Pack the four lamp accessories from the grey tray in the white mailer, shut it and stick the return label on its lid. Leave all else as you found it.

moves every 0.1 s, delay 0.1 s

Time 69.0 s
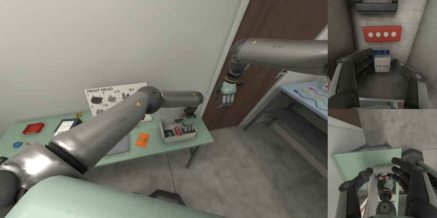C548 R584614369500600500519500402043t500468645i523530647m500530647r477530647e594521295 L540671360500600499480501598047t500532645i523470647m500467646r477469646e486565320

L491503498r500501501
L492503498m500500501
L494503498501501501500
hold
hold
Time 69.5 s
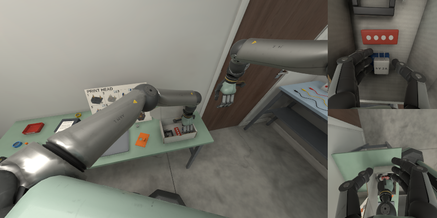C548 R584614369500600500519500402043t500468645i523530647m500530647r477530647e594521295 L538670360501600499481501598046t500532645i523470647m500468647r477470647e483564322

hold
Lr500499500
Lm500501500
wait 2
L497500500t500504500i500496500m500496500r500495500
L497497499t500507500i500493500m500492500r500490500
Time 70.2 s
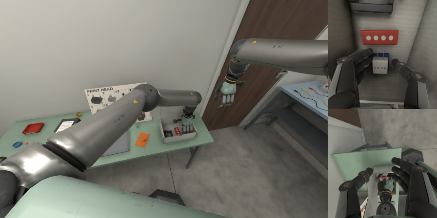C548 R584614369500600500519500402043t500468645i523530647m500530647r477530647e594521295 L538671360500600499481501598046t500532645i523470647m500468646r477470646e483564322

L500496498501498500500t500509500i500491500m500488500r500487500
L503497496501497500500m500493500r500492500
L504499495500497500500m500499500r500498500
L504499495500497500500
L503500496m500502500
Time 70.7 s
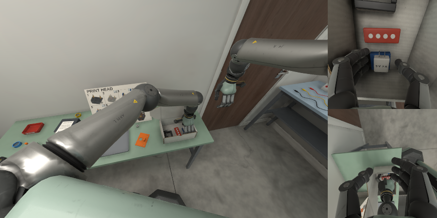C548 R584614368500600500519500402043t500468645i523530647m500530647r477530647e594521295 L539670359500600500478500598064t500540645i523462647m500458647r477459647e484563321

L500501498r500501500
L498504499
L498507499
L498507498
L498505498
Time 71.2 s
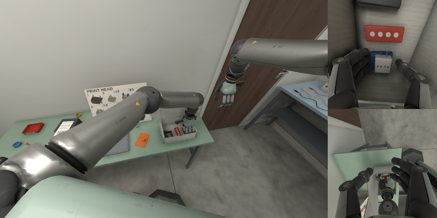C548 R584614368500600500519500402043t500468645i523530647m500530647r477530647e594521295 L540672358500600500476500597063t500541645i523461647m500460647r477460647e485565320

L498503498
hold
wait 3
L498499499
L496499498
hold
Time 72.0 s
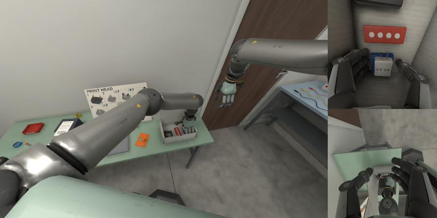C548 R584614368500600500519500402043t500468645i523530647m500530647r477530647e594521295 L540674358500600500476500597063t500541645i523461647m500460647r477460647e486567319

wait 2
Lt500499500
Lt500496500i500504500m500504500r500504500
Lt500493500i500507500m500507500r500507500
Lt500490500i500510500m500510500r500510500
Lt500493500i500506500m500506500r500506500
